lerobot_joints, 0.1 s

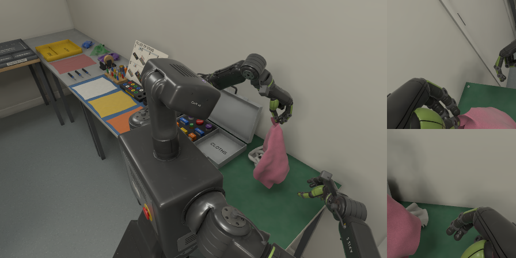R joints 63 66 -74 112 -91 32 -136, 473 -145 202, -13 69 -71, 98 18 -1, 55, tips 15 12 124, 24 82 126, 6 82 125, -10 40 66, -21 39 60. L joints 88 25 -53 106 71 -99 39, 467 39 393, 1 1 -100, -84 54 0, 0, tips 17 -49 122, 23 -62 124, 4 -52 124, -10 -43 56, -22 -42 51. Torso joints 459. Base. Camera -154 -446 937, 39 68 -62, 86 -51 -2
{"right_j1.pos": 63.4, "right_j2.pos": 65.7, "right_j3.pos": -74.0, "right_j4.pos": 112.2, "right_j5.pos": -90.9, "right_j6.pos": 32.0, "right_j7.pos": -136.2, "right_grip.pos": 57, "right_thumb_x.pos": 15.3, "right_thumb_y.pos": 11.7, "right_thumb_z.pos": 123.9, "right_index_x.pos": 23.6, "right_index_y.pos": 81.8, "right_index_z.pos": 125.7, "right_middle_x.pos": 5.9, "right_middle_y.pos": 81.7, "right_middle_z.pos": 124.9, "right_ring_x.pos": -10.1, "right_ring_y.pos": 40.3, "right_ring_z.pos": 66.1, "right_little_x.pos": -21.4, "right_little_y.pos": 39.3, "right_little_z.pos": 59.8, "left_j1.pos": 88.0, "left_j2.pos": 25.4, "left_j3.pos": -53.2, "left_j4.pos": 106.2, "left_j5.pos": 70.6, "left_j6.pos": -98.5, "left_j7.pos": 39.3, "left_grip.pos": 0, "left_thumb_x.pos": 17.3, "left_thumb_y.pos": -49.2, "left_thumb_z.pos": 122.3, "left_index_x.pos": 23.4, "left_index_y.pos": -62.2, "left_index_z.pos": 124.1, "left_middle_x.pos": 4.4, "left_middle_y.pos": -51.7, "left_middle_z.pos": 124.0, "left_ring_x.pos": -9.7, "left_ring_y.pos": -43.4, "left_ring_z.pos": 55.7, "left_little_x.pos": -21.8, "left_little_y.pos": -41.7, "left_little_z.pos": 50.7, "t1.pos": 459.2, "forward.pos": 0.0, "left.pos": 0.0, "turn_left.pos": 0.0}

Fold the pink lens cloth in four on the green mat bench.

{"right_j1.pos": 63.4, "right_j2.pos": 65.7, "right_j3.pos": -74.0, "right_j4.pos": 112.2, "right_j5.pos": -90.9, "right_j6.pos": 32.0, "right_j7.pos": -136.2, "right_grip.pos": 57, "right_thumb_x.pos": 15.5, "right_thumb_y.pos": 11.7, "right_thumb_z.pos": 123.9, "right_index_x.pos": 23.6, "right_index_y.pos": 81.7, "right_index_z.pos": 125.7, "right_middle_x.pos": 6.0, "right_middle_y.pos": 81.7, "right_middle_z.pos": 124.9, "right_ring_x.pos": -10.2, "right_ring_y.pos": 40.4, "right_ring_z.pos": 66.2, "right_little_x.pos": -21.2, "right_little_y.pos": 39.3, "right_little_z.pos": 59.8, "left_j1.pos": 86.5, "left_j2.pos": 26.0, "left_j3.pos": -51.4, "left_j4.pos": 104.9, "left_j5.pos": 74.1, "left_j6.pos": -95.6, "left_j7.pos": 30.9, "left_grip.pos": 0, "left_thumb_x.pos": 18.9, "left_thumb_y.pos": -72.8, "left_thumb_z.pos": 108.7, "left_index_x.pos": 21.7, "left_index_y.pos": -51.4, "left_index_z.pos": 120.3, "left_middle_x.pos": 4.6, "left_middle_y.pos": -39.8, "left_middle_z.pos": 117.6, "left_ring_x.pos": -9.9, "left_ring_y.pos": -43.0, "left_ring_z.pos": 55.7, "left_little_x.pos": -21.5, "left_little_y.pos": -41.7, "left_little_z.pos": 50.6, "t1.pos": 459.2, "forward.pos": 0.0, "left.pos": 0.2, "turn_left.pos": 0.0}
